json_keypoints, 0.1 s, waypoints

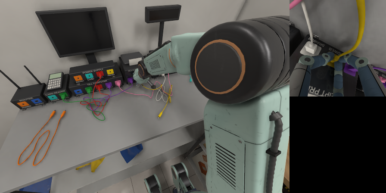R 636 18 37, 65 0 -76, 1 100 0, 4, tips 0 -16 145, 6 4 145, -4 4 144. Base. Head -21 47. Camera 89 182 490, 64 -24 -73, -35 -94 0
{"arm": {"points": [558.6, 18.5, 128.6, 636.2, 6.2, 37.1, 636.4, 30.0, 37.2], "thumb": [0.0, -16.2, 145.5], "index": [6.3, 3.7, 144.7], "middle": [-4.4, 4.3, 143.9]}, "base": [0.0, 0.0, 0.000], "head": [-0.360, 0.820]}

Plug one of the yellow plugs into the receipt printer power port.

{"arm": {"points": [556.3, 19.0, 128.3, 634.1, -16.4, 37.0, 634.7, 54.1, 37.3], "thumb": [0.0, 25.0, 109.3], "index": [-31.7, -21.3, 96.6], "middle": [28.6, -23.7, 101.9]}, "base": [0.0, -0.6, 0.001], "head": [-0.349, 0.820]}
